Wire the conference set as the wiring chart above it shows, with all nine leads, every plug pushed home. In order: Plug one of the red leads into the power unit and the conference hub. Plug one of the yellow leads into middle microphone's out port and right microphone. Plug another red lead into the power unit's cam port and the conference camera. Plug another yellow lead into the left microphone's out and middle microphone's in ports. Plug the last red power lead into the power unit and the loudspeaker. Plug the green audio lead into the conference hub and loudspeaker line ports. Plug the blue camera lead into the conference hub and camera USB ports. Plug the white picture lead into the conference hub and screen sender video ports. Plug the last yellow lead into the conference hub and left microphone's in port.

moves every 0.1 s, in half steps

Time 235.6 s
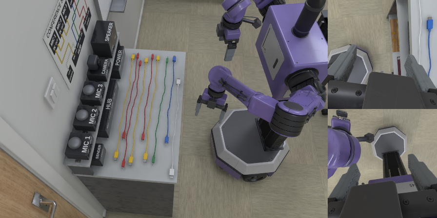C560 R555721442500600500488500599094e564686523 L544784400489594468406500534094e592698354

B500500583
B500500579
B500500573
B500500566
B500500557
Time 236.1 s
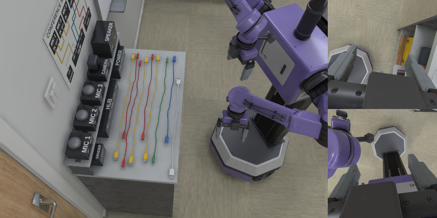C560 R564721420500600500462500592094e551686501 L565784377497594466400500508094e623698344

L498500502 B500500548
R498500502 B500500537
B500500525
B500500512
R498500504 L498500504 B504500504
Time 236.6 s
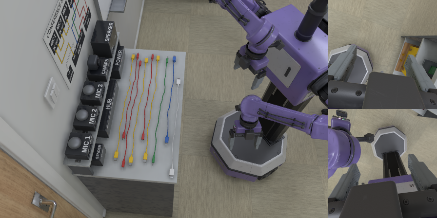C560 R570721411500600500451500587094e548686490 L576784368501594466400500496094e637698343

B514500504
B527500508
B541500512
B552501515
B561501518
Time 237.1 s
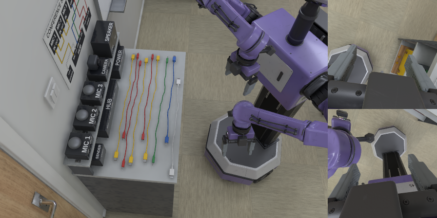C560 R561721405500600500449500586094e534686480 L568784362502594466400500494094e627698336

B566501520
B569501520
B569501522
L500500498 B567501521
B562501519
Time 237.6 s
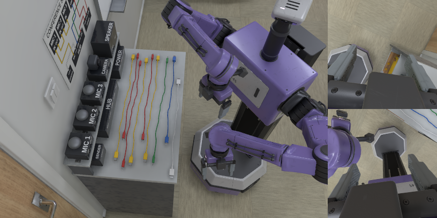C560 R534721379500600500443500582094e505686455 L544784337505594466401500487094e608698318

B553501517
B542501513
B530500508
B517500503
B505500497
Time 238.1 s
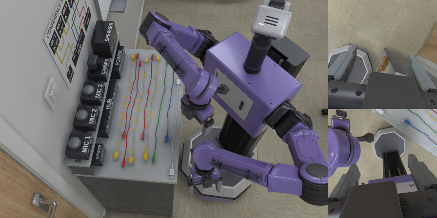C560 R521722365500600500440500580094e488686440 L532784323507594467402501482094e597698307

B500500488
B499500475
B500500461
L494502502 B499500449
R494500502 L494500502 B500500438
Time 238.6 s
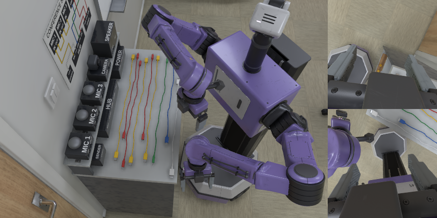C560 R516721371500600500447500585094e490686449 L523784329503594466400500492094e586698306

B500500429
B500500423
L500500502 B500500419
B500500416
R498500500 B500500415
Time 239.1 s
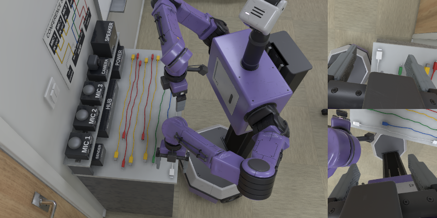C560 R504721392500600500472500596094e499686474 L499784349494594466402500518094e553698311

B500500417
R500500502 B500500422
B500500429
B500500437
R502500498 B500500447
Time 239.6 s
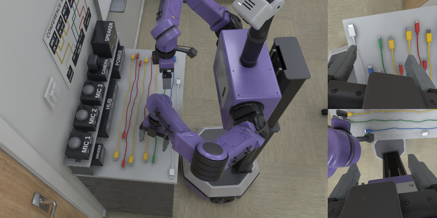C560 R497721413500600500495500600094e514686495 L483784372486594469409500541094e524698323

B500500458
B500500471
L502498498 B500500485
R502500496 L502500496
hold
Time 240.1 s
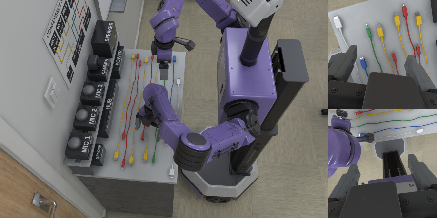C560 R496721423500600500506500600094e520686501 L478784384483594470414500551094e515698329

hold
hold
hold
R500502504500500500460 L500500502500500500460
R496510510502504502460 L498502502500498500460
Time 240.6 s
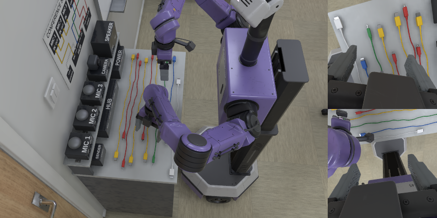C560 R497721423500600500506500600079e520686501 L478784384483594470414500551089e516698329

R492522524504512502460 L494504506498496500460
R482542548506522506466 L488510510498494500462
R473560570508532508500 L482514518496492502500
R467576590510540510500 L476516522496490502500
R463584598512544510500 L474518526496488502500
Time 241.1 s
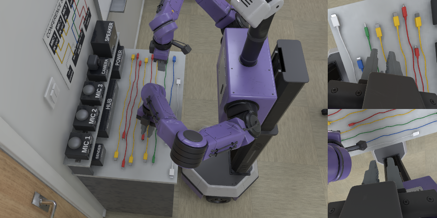C560 R493730432496600504522497598020e520689509 L475786386484593468412501547020e512698333

R463588600514546510500 L472518524496488502500
R463588600514546510500 L474520524496488502500
R463588600514546510500 L474520524496488502500
R463588602514546512500 L474520524496488502500
R465588602514546512500 L474520524494488502500
